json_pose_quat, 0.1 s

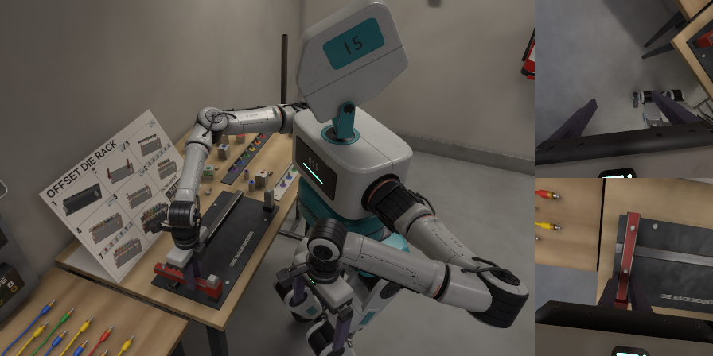R 524 6 52, 1 0 -100, -76 -64 -1, 25. L 335 335 193, 0 0 -100, 11 -99 0, 128. Base. Camera 649 739 1004, -34 -70 -63, -89 45 -1
{"right": {"position": [0.524, 0.006, 0.052], "rotation": [0.002, -0.907, 0.422, -0.004], "gripper": 0.025}, "left": {"position": [0.335, 0.335, 0.193], "rotation": [0.001, 0.998, 0.056, 0.001], "gripper": 0.128}, "base": [0.000, 0.000, 0.000]}

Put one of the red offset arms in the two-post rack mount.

{"right": {"rotation": [0.002, -0.907, 0.422, -0.003], "gripper": 0.040}}
